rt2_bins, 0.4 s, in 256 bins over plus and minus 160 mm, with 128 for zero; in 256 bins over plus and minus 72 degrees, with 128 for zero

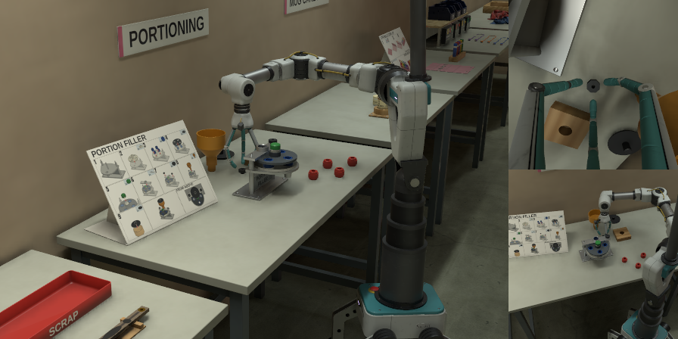R 595 -180 37, 0 0 -100, 82 -58 0, 49, tips 0 -31 199, 27 15 199, -27 15 200. Base. Camera 655 2280 900, -4 -94 -34, -100 4 0

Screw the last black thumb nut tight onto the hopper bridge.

0 128 128 126 128 128 128 187 128 130 128 126 127 128 130 127 128 128 128 128
